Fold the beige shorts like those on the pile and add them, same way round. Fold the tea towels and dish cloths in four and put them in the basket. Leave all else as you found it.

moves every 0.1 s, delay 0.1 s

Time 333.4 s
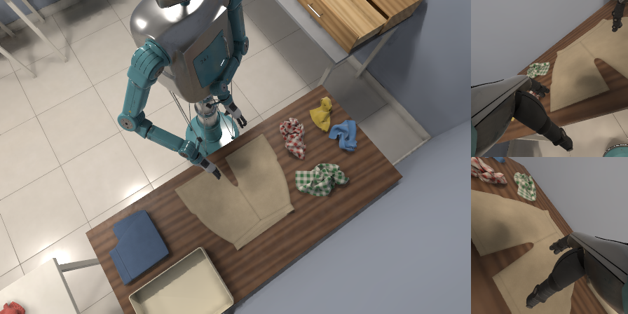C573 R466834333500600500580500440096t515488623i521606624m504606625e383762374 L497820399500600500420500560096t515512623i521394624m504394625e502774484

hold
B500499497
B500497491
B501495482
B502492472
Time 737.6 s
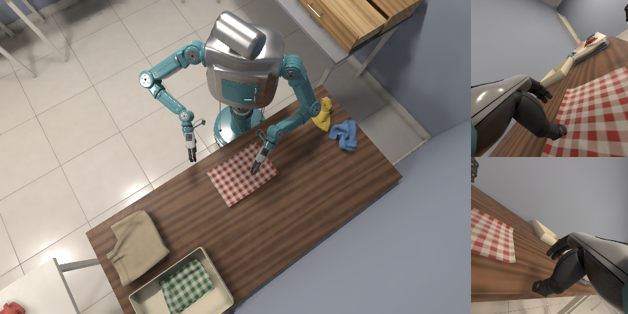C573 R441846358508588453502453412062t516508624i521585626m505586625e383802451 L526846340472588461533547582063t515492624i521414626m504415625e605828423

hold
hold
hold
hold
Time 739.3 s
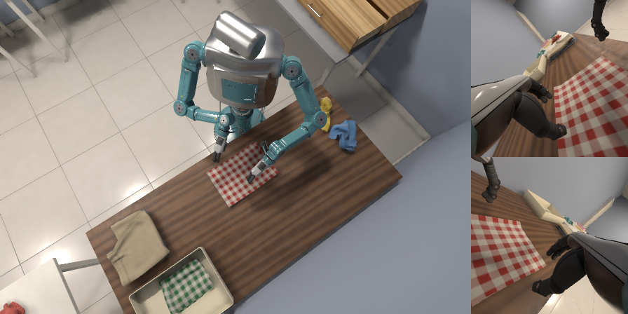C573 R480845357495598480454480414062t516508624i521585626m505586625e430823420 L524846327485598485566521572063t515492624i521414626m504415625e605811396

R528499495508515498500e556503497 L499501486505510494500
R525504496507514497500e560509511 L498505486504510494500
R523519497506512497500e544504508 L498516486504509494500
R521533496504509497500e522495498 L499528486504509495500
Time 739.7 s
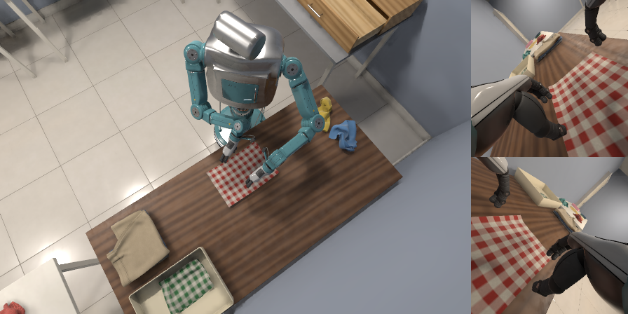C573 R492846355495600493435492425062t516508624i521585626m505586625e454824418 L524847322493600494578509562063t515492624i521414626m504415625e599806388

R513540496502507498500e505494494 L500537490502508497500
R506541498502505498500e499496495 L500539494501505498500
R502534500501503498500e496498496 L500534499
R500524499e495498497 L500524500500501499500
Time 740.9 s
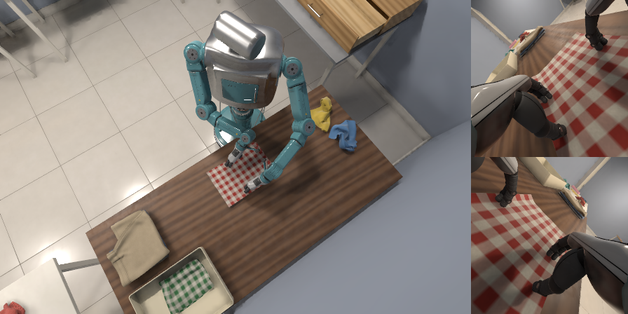C573 R498868354499600499426498433062t516508624i521585626m505586625e458822415 L524868317499600499585502553063t515492624i521414626m504415625e588810385

R500505500
L500503500
R500505501t500501500 Lt500499500
Li500501500
Rm499499500
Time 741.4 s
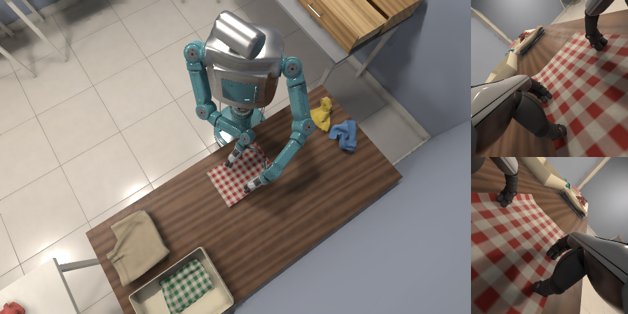C573 R498868354500600499426499433062t515508624i521585626m504586625e458822416 L524868317499600499585502553063t515493624i521414626m504415625e588810385

Lt500498501
Li501501500
Rt500503500i500498500m500497500 Lt500495501i501502500m500503501
Rt500506500i500496500m500495500 L500504500t500495500i500504500m500505500
Ri500496500 Lt500496500i500504500
R499504500i500495500m500495500 Li500505500m500505500
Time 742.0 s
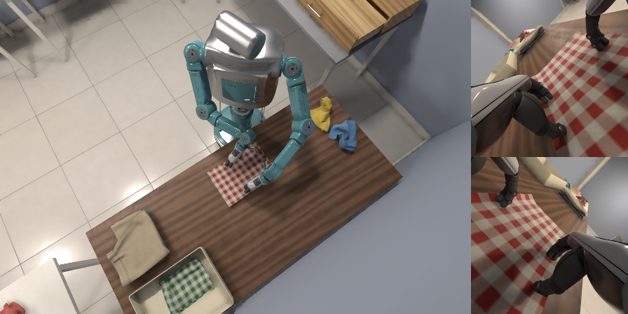C573 R498868354500600499426499433059t515509624i521583626m504583625e458822416 L524868317499600499585501553059t515492625i521417626m504418625e588810385

Ri500495500m500495500 Lt500496500i500505500m500505500
Rt500505500i500495500m500495500 Li500505500m500505500
Rt500505500i500495500m500495500 Li500505500m500505500
R499505500t501505500i500494500m500495500 Lt500496500i500506500m500505500
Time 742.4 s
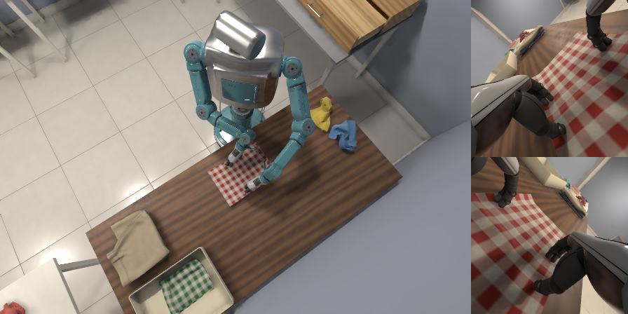C573 R498868354500600499426499433052t515511624i521578626m504578625e459822416 L524868317499600499585501553053t515491625i521422626m504423625e588810385

Rt501505500i500494499m500495500 Li500506500m500505500
Rt501505500i500494499m500495500 Lt500495500i500506500m500505500
Rt501506500i500494500m500495500 Li500506500m500505500
Rm500496500 Lt501495500i500506500m500505500
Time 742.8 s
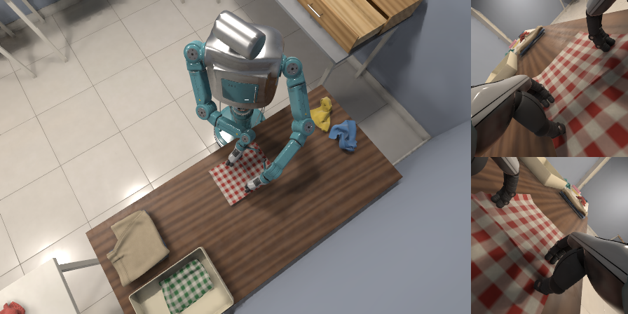C573 R499868354500600499426499433045t514512624i521572625m504573625e459822416 L524868317499600499585502553047t515490625i521428626m504428625e588810385

R498504500i500496500m500496500 Lt501494500i500507500m500505500
Rt501506500i500495500m500496500 Lt501494500i500507500m500505500
R499505500t500506500i500495500m500496500 Lt500494500i500507500m500505500
R499505500i500495500m500496500 L501505501t500493500i500507499m500505500
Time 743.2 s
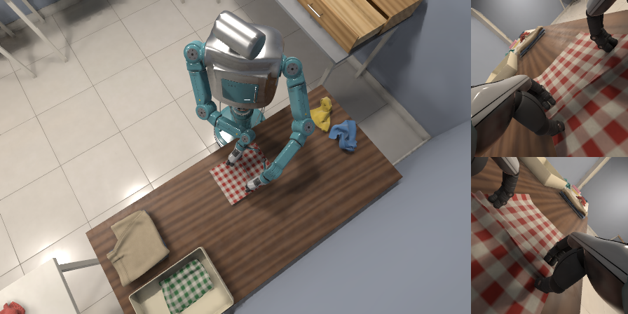C573 R498868354500600499426499433037t515515624i521566625m504567625e458822416 L524868317498600499585502553035t515485625i521435626m504435625e588810385

Rt500506500i500494500m500496500 Lt500493500i500508499m500505500
Rt501506500i500494500m500496500 Lt500493500i500507500m500505500
Rt501506500i500494500m500496500 Lt501493500i500505500m500505500
Rt501507500i500494500m500496500 Lt501492500i500506500m500505500
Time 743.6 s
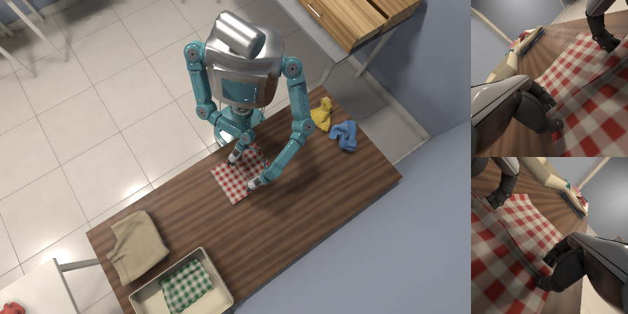C573 R499868354500600499426499433029t514518624i521560626m504563625e459822416 L524868317499600499585502553024t514480625i522442626m504441625e588810385

Rt501507500i500493499m500496500 L501504500t501492500i500507500m500505500
Rt500507500i500493499m500495500 Lt500492500i500507500m500505500
Rt500507500i500493499m500495500 Lt500492500i499507499m500505500
Rt500502500m500495500 Lt500492499m500505499
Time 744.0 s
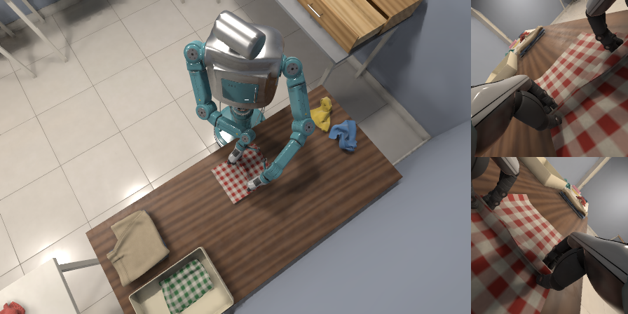C573 R499868354500600499426499433019t515522625i521553625m504557625e459822416 L524868317499600499585502553011t515473625i522449626m504447626e588810385

Ri500495499m500495500 L500505500m500505500
Ri500496499m500495500 Lt501489498i500504499m500502499
R498505500m500495500 L500504500t502475492i498513494m500506496
Rm500495500 Lt505461484i497522489m501511493
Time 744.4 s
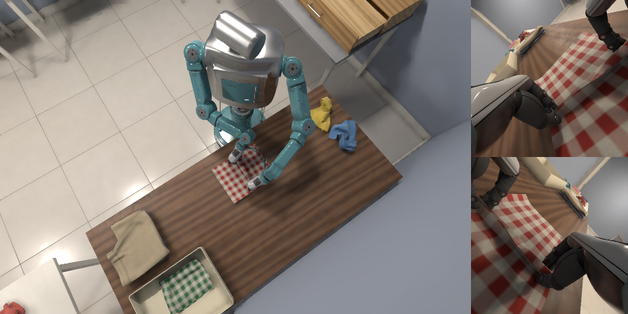C573 R499868354500600499426499433013t514522625i521548625m504551625e459822416 L524868317499600499585502553006t515471625i521451625m504450626e588810385

Rt501511498i499498499m500499499 Lt505458480i498525486m501513492
Rt502526494i498488495m501495497 Lm500512493
Rt504539486i497480489m501491494 Li498525486
Rt505537484i497478487m501489494 Lm500513493
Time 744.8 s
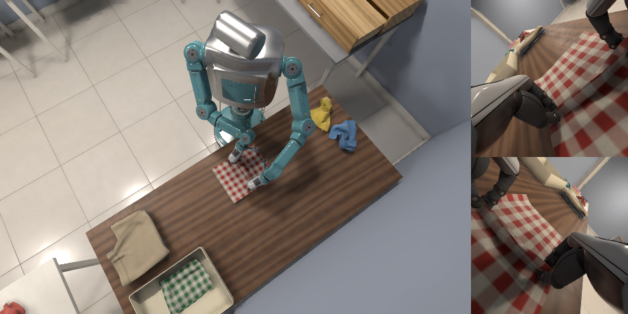C573 R499868354500600499426499433002t515530624i520546624m504548624e459822416 L524868317499600499585502553002t515468625i521452625m506450625e588810385

R498505500t505537484i498477487m501488494 L501505500t505459480
Rt505537483
Rm501487493 Lm502513493
Rt505539482i497477486m502486493 Lt506458479
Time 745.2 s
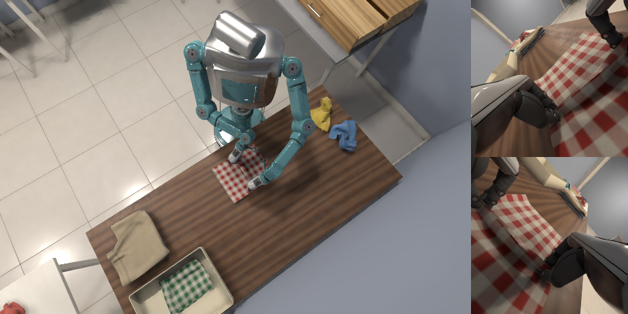C573 R498868354499600498426499433001t515531624i521545624m504548625e459822416 L524868317498600499585502553002t515469625i521452625m503452624e588810385

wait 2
L501504501
hold
R499505501
L500505501
hold
L501505501
hold
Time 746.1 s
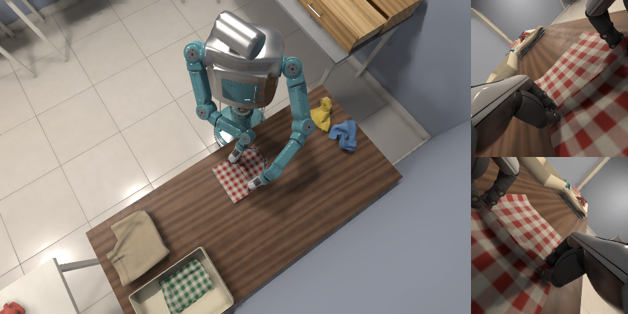C573 R498868354499600499426498433001t515531624i521546624m504547625e459822416 L524868317498600499585502553002t515469625i521453625m504452625e588810385

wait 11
Li496525485
hold
hold
R499497501500500501500e497497496 L501497501
R499489501e494492491 L501488501500500501500
R500479500499500501500e492487486 L500478500499500502500
R501472500499500502500e492482482 L500471500499500502500
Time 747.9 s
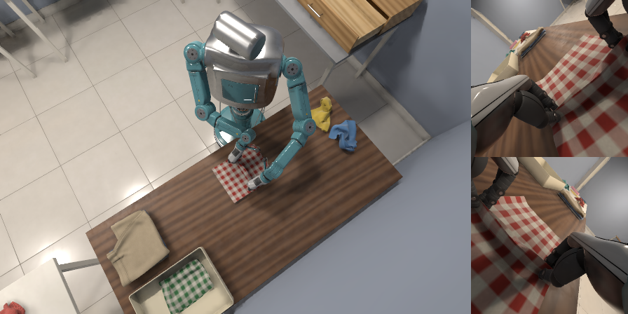C573 R498865354498600498426498433001t515531624i521546624m503547626e457821414 L524865317498600499585503553002t515469625i522453625m504452625e589810386

R500469500499500502500e492479480 L500469501499500502500
R500469499499500502500e492474479 L500469500
R501469499498500502500e490462472 L500470500499500502500
R501469500498499502500e490452469 L500470500499499503500
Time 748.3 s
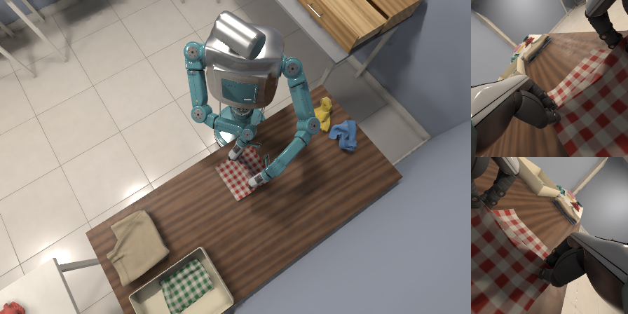C573 R498852354495600496426494433001t515531624i521546624m503547626e454812406 L524852318495600497585506553002t515469625i522452625m504452625e593806385

R499468500498499503500e492449473 L501469500498499504500
R498467499497498504500e496451479 L500468500497499505500
R498467499496498505500e499455484 L500468501497498506500
R498468499496498505500e501458488 L500469500497498506500
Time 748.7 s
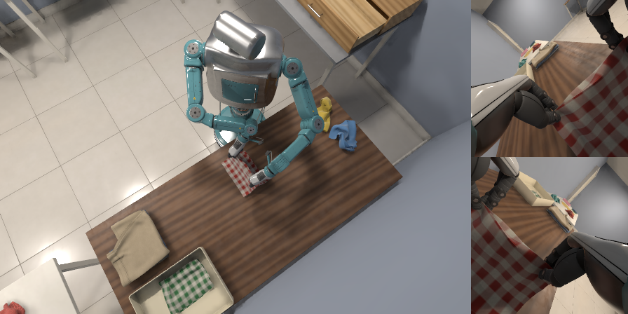C573 R498839354490599490428486432001t515531624i521546624m503548626e450792395 L524839318489599493583513554002t515469625i522452625m504452625e597803385

R497470498497497505500e500462492 L500469499496498506500
R496471497497497505500e499466495 L500471500496498505500
R494473497496495504500e494474497 L499474500497496505500
R493476496496493503500e489480498 L498476500497494505500
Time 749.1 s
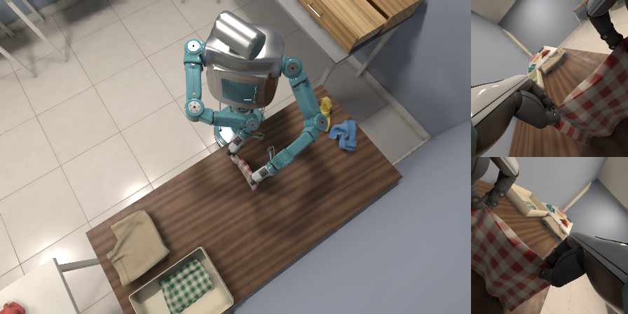C573 R496826353484597484432477430001t515531624i521546624m503548626e450776391 L523826317482597487580522556002t515468625i522452625m504451625e601800385

R488478494496491503500m502486491e482482499 L496478500497492504500
R484479491496489503500e478475500 L494479501497490503500
R480479489496489503500e473465503 L492480502497489503500
R477481488497489503500e472468505 L491481503496490504500
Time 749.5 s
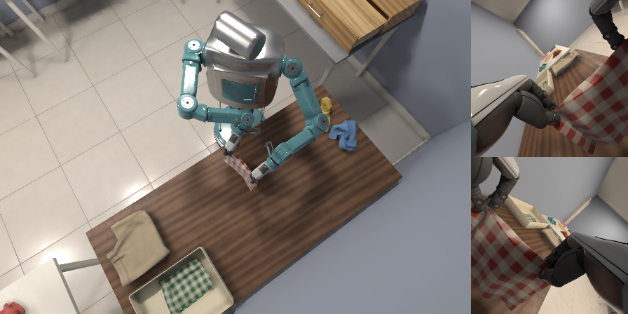C573 R490817349483595476444470423001t516531624i521546624m504548626e443766390 L521816317479596480571529565002t515468625i522452625m504451625e602799385

R476482488497489502500e467475508 L490482503496490504500
R475485487497488502500 L490485503497490503500
R476485486496488502500 L489486503497489502500
R478488487497488502500 L489489503498489502500
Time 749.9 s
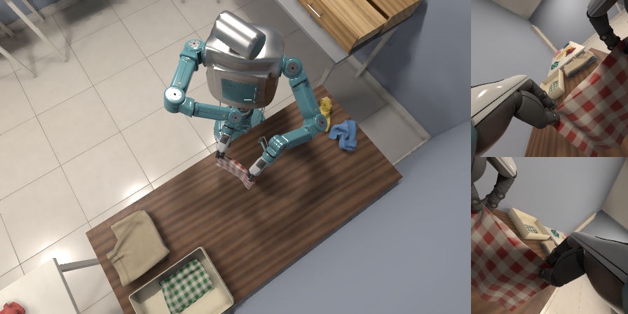C573 R480809344484593468459464416000t516532624i521546624m504548626e431755393 L517809318477593472559536573002t514468625i522452625m504451625e600800385

R479488486498488501500e467496513 L489489502498488501500
R479489486499488500500e465500515 L488489502498488501500
R478490485499488500500e468499516 L487490503499487500500
R479491485498488500500e471496517 L486490503499487500500
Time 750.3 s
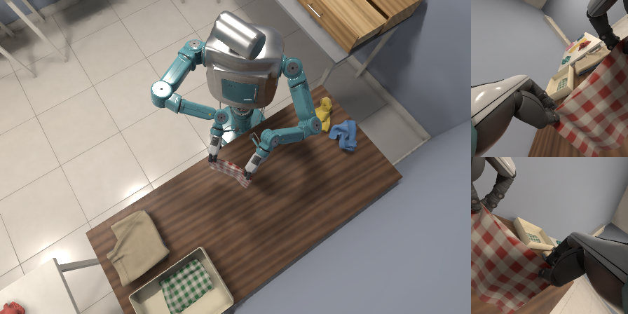C573 R472804338489592464475462411000t516532624i521547624m504548626e417753399 L512804319481592466545539581002t513468625i522452625m504451626e594802382

R479492484498487500500 L486492503499488500500
R480493485499488500500 L486493503499488501500
R483495487499490500500 L488495503499490500500
R487497490499493500500 L491497502499493500500
